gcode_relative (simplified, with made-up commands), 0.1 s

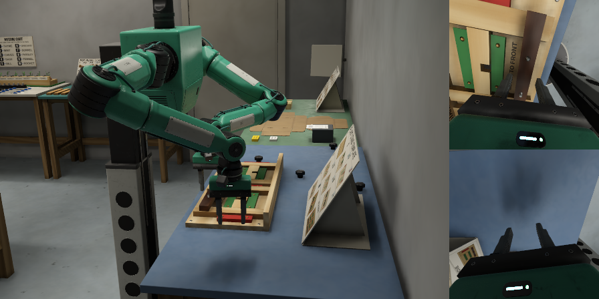R 355 -480 115, 0 -1 -100, -99 -13 0, 52. L 224 -140 72, 0 0 -100, -100 1 0, 52. Base. Camera 575 -1691 681, -18 94 -29, 98 18 -3

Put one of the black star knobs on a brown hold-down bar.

T2 G91 G1 X1.7 Y5.3 Z5.6 A0.0 B0.0 C0.0 S52.1
